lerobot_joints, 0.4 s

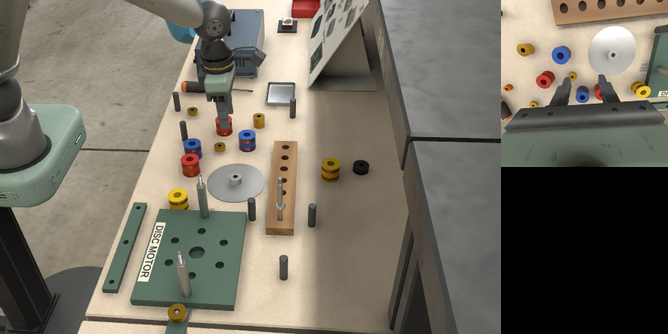R joints 23 26 34 102 -18 53 18, 552 28 128, 6 0 -100, 0 -100 0, 48. Torso joints 523. Camera 726 -932 782, -10 76 -64, 99 10 -4
{"j1.pos": 22.9, "j2.pos": 26.2, "j3.pos": 33.6, "j4.pos": 102.4, "j5.pos": -18.4, "j6.pos": 53.1, "j7.pos": 18.5, "grip.pos": 44, "t1.pos": 522.7}

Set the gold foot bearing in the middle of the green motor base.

{"j1.pos": 11.0, "j2.pos": 34.5, "j3.pos": 32.3, "j4.pos": 95.2, "j5.pos": -23.9, "j6.pos": 52.6, "j7.pos": 30.5, "grip.pos": 44, "t1.pos": 522.7}
